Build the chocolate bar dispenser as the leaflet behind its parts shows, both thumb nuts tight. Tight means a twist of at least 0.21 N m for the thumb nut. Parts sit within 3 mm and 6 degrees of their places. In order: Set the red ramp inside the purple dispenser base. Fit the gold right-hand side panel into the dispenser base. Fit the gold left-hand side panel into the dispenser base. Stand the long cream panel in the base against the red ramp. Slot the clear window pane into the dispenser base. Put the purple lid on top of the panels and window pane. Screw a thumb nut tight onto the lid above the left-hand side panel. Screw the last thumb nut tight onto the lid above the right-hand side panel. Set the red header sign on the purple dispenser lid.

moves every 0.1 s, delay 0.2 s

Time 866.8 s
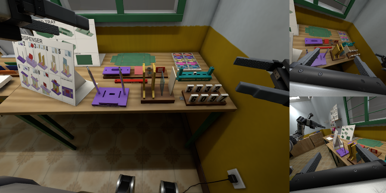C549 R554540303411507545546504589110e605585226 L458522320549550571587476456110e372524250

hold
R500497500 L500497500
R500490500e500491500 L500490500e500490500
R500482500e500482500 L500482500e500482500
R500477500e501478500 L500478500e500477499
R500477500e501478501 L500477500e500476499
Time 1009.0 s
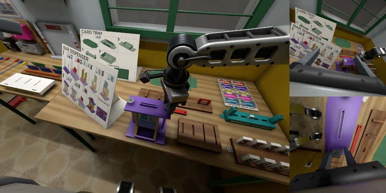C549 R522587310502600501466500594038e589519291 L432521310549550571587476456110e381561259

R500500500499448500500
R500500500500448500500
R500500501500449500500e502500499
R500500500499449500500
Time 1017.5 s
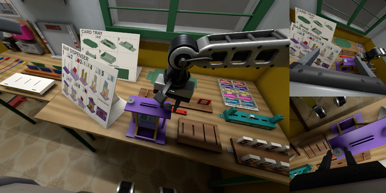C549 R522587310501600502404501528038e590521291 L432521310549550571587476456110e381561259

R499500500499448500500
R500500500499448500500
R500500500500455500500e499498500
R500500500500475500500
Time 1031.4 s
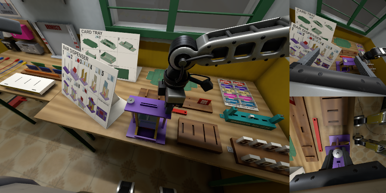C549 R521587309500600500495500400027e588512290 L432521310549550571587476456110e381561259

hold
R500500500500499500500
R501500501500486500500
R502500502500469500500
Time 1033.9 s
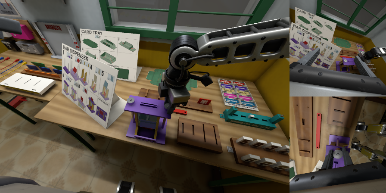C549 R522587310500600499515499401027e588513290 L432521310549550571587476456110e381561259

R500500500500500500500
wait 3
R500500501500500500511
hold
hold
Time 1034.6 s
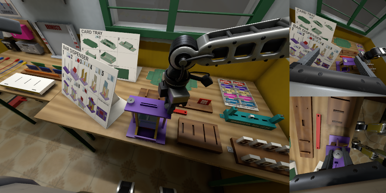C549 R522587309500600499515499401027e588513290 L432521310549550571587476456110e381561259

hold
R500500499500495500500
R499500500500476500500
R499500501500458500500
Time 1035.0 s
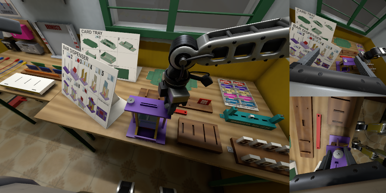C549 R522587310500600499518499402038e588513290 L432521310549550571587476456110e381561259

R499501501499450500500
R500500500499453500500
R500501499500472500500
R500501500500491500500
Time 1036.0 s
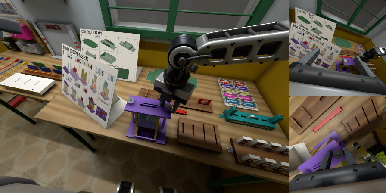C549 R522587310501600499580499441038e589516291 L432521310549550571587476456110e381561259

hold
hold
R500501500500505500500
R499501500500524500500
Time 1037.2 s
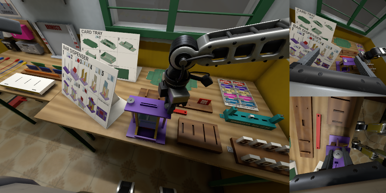C549 R522587310500600499515499401027e589514290 L432521310549550571587476456110e381561259

hold
hold
hold
R500500501500500500511
hold
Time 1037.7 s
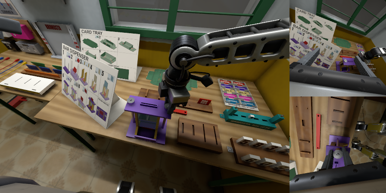C549 R522587310500600499515499401027e589514290 L432521310549550571587476456110e381561259

hold
R499498500
R499497501
R499497501
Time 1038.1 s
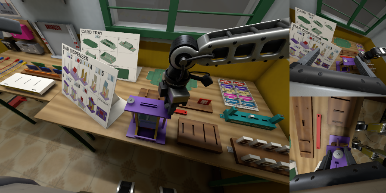C549 R522587310500600499515499401038e589514290 L432521310549550571587476456110e381561259

hold
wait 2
R499500499
R499499498500496500500
R499499499500478500500
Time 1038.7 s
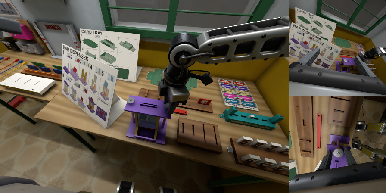C549 R522586310500600499515499401038e588513290 L432521310549550571587476456110e381561259

R500500500500459500500
R500500500500450500500
R500500499499449500500
R500500500499449500500
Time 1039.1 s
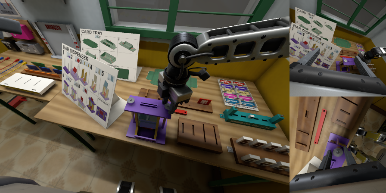C549 R521586310501600499554499416038e589515291 L432521310549550571587476456110e381561259

R500500500499448500500
R501500500499448500500e501501500
R501500500500448500500
R500500500500448500500
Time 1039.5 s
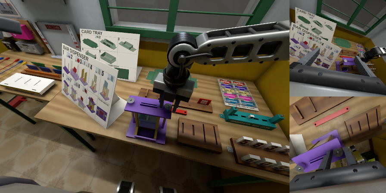C549 R521586309501600499598498478038e589517291 L432521310549550571587476456110e381561259

R500500500499448500500
R500500500499449500500
R500500500499449500500
R500500500499448500500e501501500
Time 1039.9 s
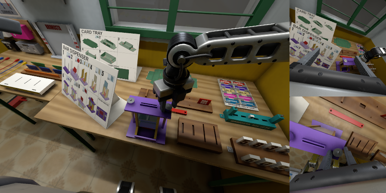C549 R521586309502600499584499554038e589519291 L432521310549550571587476456110e381561259

R500500501499448500500
R500500500500448500500
R500501500500448500500
R500500500499448500500
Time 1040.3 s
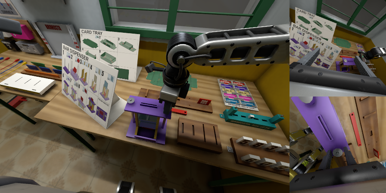C549 R521586310503600500522499598038e589520291 L432521310549550571587476456110e381561259

R500500500499449500500e502500499
R500500500499449500500
R500500500499448500500
R500500501499448500500
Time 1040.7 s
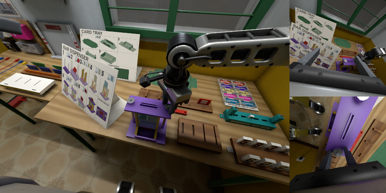C549 R521586309502600501447500585038e589520291 L432521310549550571587476456110e381561259

R500500500499448500500
R500500500500448500500
R500500500500448500500e502499499
R500500500499449500500
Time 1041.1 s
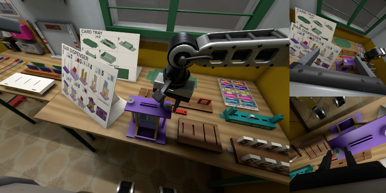C549 R521585310502600501405501531038e590522291 L432521310549550571587476456110e381561259

R499500500499449500500
R499500500499448500500
R500500500500451500500
R500500500500470500500
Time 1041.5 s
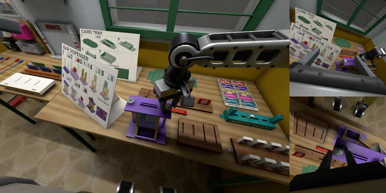C549 R521586310500600501416501446038e591523291 L432521310549550571587476456110e381561259

hold
hold
R500500500500500500500
R500500500500500500462
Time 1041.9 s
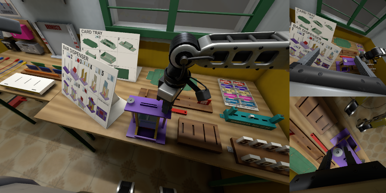C549 R521586310500600501440501420038e591524291 L432521310549550571587476456110e381561259

hold
hold
hold
R500500500500506500500
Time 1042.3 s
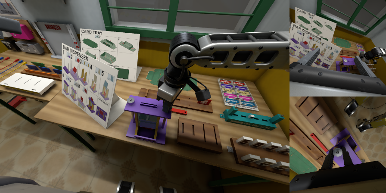C549 R521586310500600501440501420027e591524291 L432521310549550571587476456110e381561259

R500500500500517500500
R500500500500519500500
hold
hold
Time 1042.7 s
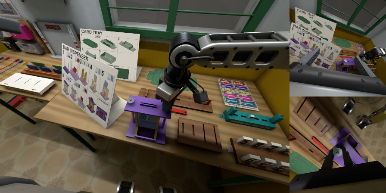C549 R521586310500600501429501430027e591524291 L432521310549550571587476456110e381561259

R500500500500501500500
hold
hold
R500500500500515500500e499495500
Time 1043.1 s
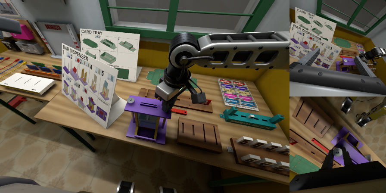C549 R521586310500600501425501434027e591523291 L432521310549550571587476456110e381561259

R500500500501531500500
R500500500501537499500
R500500500500536500500
R500500500500486501500
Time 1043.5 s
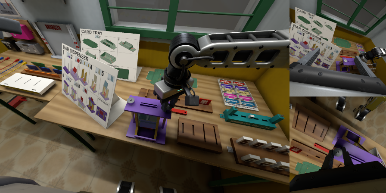C549 R521586310500600502409501458027e591522291 L432521310549550571587476456110e381561259

hold
hold
R500500500500500499500
hold
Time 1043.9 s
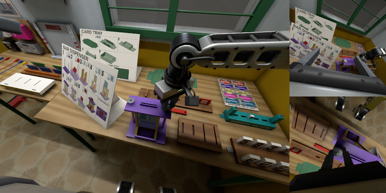C549 R521586310499600501412500453028e591523291 L432521310549550571587476456110e381561259

R500500500500505500500
R500500500500514500500
R500500500500516500500
R500500500500510500500
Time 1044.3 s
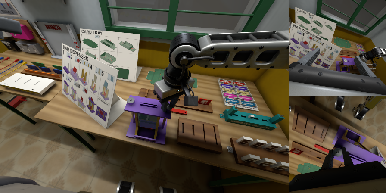C549 R521586310500600501408500461028e591523291 L432521310549550571587476456110e381561259

hold
hold
R500500500500511500500
R500500500500519500500
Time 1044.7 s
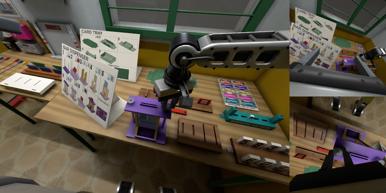C549 R521586310500600501405501468028e591523291 L432521310549550571587476456110e381561259

R500500500500514500500
hold
hold
R499500500500501500510
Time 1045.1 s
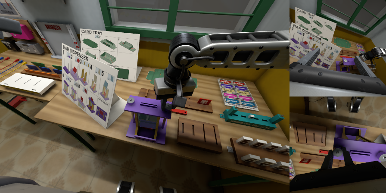C549 R521586310500600501401501486029e591523291 L432521310549550571587476456110e381561259

R499500500500501500509
hold
hold
R501500500500503500500
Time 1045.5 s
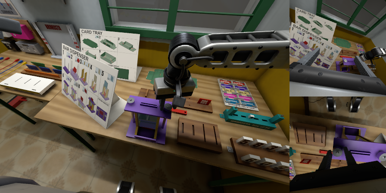C549 R521586310500600501401501486038e590523291 L432521310549550571587476456110e381561259

R501500500500521501500e501497499
R500500500500540501500
R500500500500549501500
R500500500499551501500
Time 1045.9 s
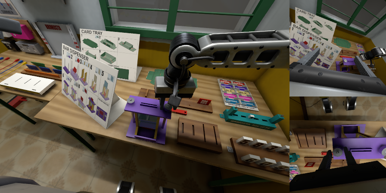C549 R521586310500600501402500517038e591522291 L432521310549550571587476456110e381561259

R500500500499551501500e498495500
R500500500500551500500
R499500500500551500500
R500500500500550501500
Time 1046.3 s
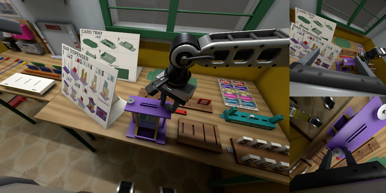C549 R521586310499600501434499575038e591521291 L432521310549550571587476456110e381561259

R500500500500550501500
R500500500500551501500
R500500500500551501500
R500500500500547501500e500495499
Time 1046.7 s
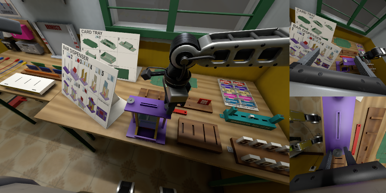C549 R521586310499600501505499600038e591521291 L432521310549550571587476456110e381561259

R500500500500529500500
R500500500499510500500
hold
R500500500500500500500
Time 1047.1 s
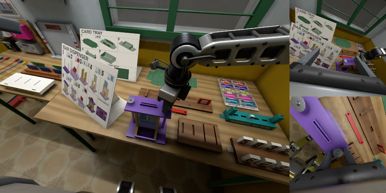C549 R521586310499600501556500583038e591519290 L432521310549550571587476456110e381561259

hold
hold
R500488500
R502476501501501501500
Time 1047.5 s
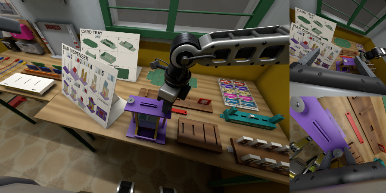C549 R521586310499600501557500582038e591519290 L432521310549550571587476456110e381561259

R508475506503505501500
R516482510505509502540
R522491515507512503540
R526498518508514503528
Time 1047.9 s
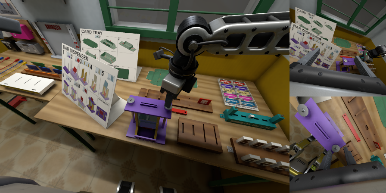C549 R525576312497600506562497578052e595515287 L432521310549550571587476456110e381561259

R528504518509515503500
R528507519509515503500
R528510518509515503500
R528511519509515504500
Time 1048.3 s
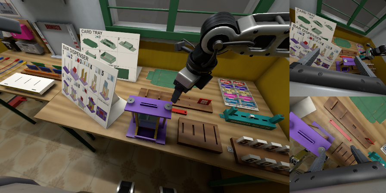C549 R537577320495598519578492562080e605517280 L432521310549550571587476456110e381561259

R528512518509515504500
R529513518509515503500e514506485
R528514518509515503500e514507485
R528514519509515503500
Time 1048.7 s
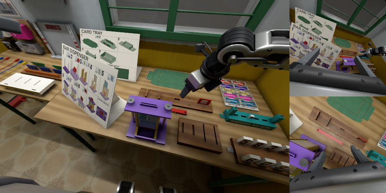C549 R547582327495595532590490543080e611520274 L432521310549550571587476456110e381561259

R529515518509515503500
R530515518509515504500
R530516518509515504500
R529518518509515503500
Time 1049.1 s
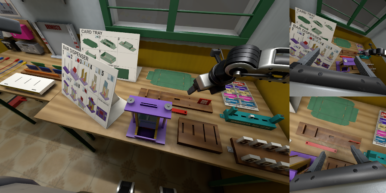C549 R560588335499589545597490520080e616524269 L432521310549550571587476456110e381561259

R529521518509516503500
R529523517509516503500
R529527517509515503500
R527531516509513503500e499515500
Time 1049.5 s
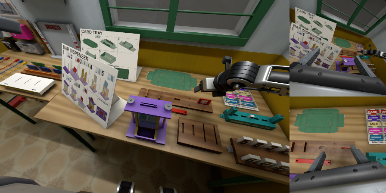C549 R575598344508582557600495492080e619533264 L432521310549550571587476456110e381561259

R519531511506509502500
R510527506503505501500
R504516502
R501505500501501500500
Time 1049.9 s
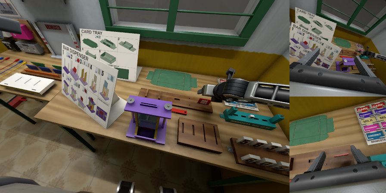C549 R583610349514577563598500479080e619538265 L432521310549550571587476456110e381561259

hold
hold
hold
R500511500
R500523500
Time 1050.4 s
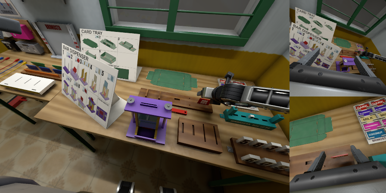C549 R584612350515576563597500477080e618540265 L432521310549550571587476456110e381561259

R500527500
R500523500
R499514500
hold
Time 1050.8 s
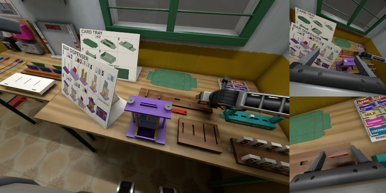C549 R584620350515576563597500477080e616544266 L432521310549550571587476456110e381561259

hold
R500499500500500500460
R500500500500501500460
R500500500500501500460
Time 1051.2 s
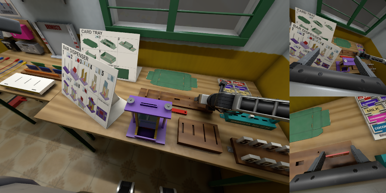C549 R584624350515576563597500477080e616546267 L432521310549550571587476456110e381561259

R500500500500500500490
R500500500500500500490
R500500500500500500490
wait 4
R500490499
R497479498e504486499
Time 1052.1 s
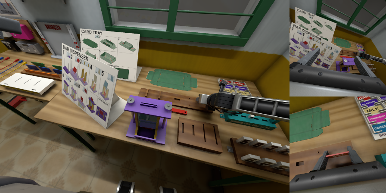C549 R584624350515576563597500476059e615546267 L432521310549550571587476456110e381561259

R487470495
R476467491
R468468487
R464469485500499500500
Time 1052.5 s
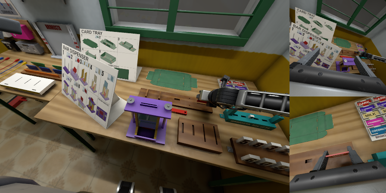C549 R578612347515576563597500476059e617541266 L432521310549550571587476456110e381561259

R461470484
R460470485e489489517
R460472484
R460473484
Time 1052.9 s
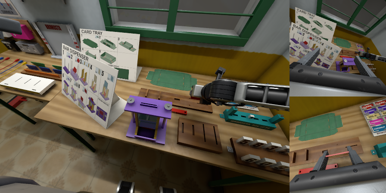C549 R561599340515576564597500477059e614537271 L432521310549550571587476456110e381561259

R459474484
R459474484500499500500
R459474483e472488525
R458475483
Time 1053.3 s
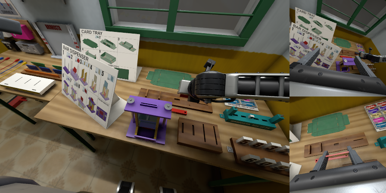C549 R543587333514576564597500478059e605534281 L432521310549550571587476456110e381561259

R458475483
R457477483
R456479483e456481521
R456483482500499500500e453467517
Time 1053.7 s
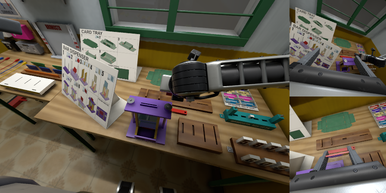C549 R525576325514576564598500478059e589530292 L432521310549550571587476457110e381561259

R460490483e456468512
R466500486e459475507
R478512491e472491504
R489516496e486504503
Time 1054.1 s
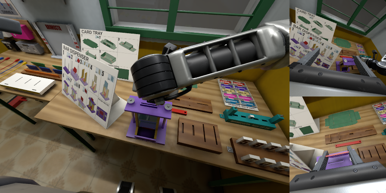C549 R509571318514576564598500479059e574520297 L432521310549550571587476456110e381561259

R496512499e495506502
hold
hold
hold
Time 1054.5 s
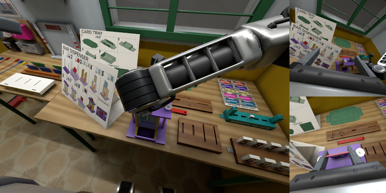C549 R504576317514576564598500479059e565518298 L432521310549550571587476456110e381561259

hold
R500500500
R500502499499499500500
R500503499
R500504500
R499504500
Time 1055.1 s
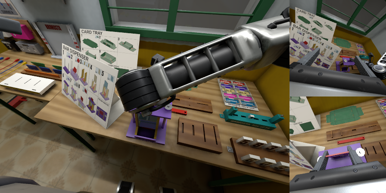C549 R504577316513576563598500480059e565519298 L432521310549550571587476456110e381561259

R499505500
R500505500
R500505500
R500504500
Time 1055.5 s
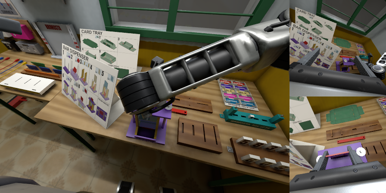C549 R504579316513576563598500480059e565520299 L432521310549550571587476456110e381561259

R500503500
R500503500
hold
hold
